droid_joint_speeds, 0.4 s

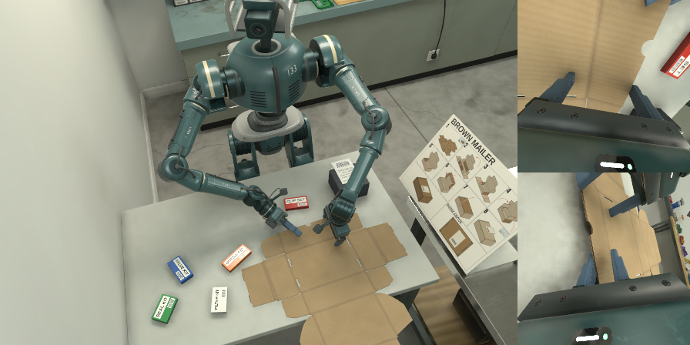R joints 68 37 -118 103 -26 -31 -141, 470 -38 29, 62 60 -51, 62 3 79, 26. L joints 82 11 -116 59 -69 73 -45, 494 84 29, -26 -2 -97, -96 -4 26, 99. Torso joints 460. Base. Camera 1217 -277 1284, -64 11 -76, 25 96 -8

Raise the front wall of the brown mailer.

[0.00, 0.00, 0.00, -0.01, 0.00, 0.01, 0.00, 1.00, 0.00, 0.00, 0.00, 0.01, 0.00, 0.00, 0.00, 0.00, 0.000, 0.000, 0.000, 0.000]
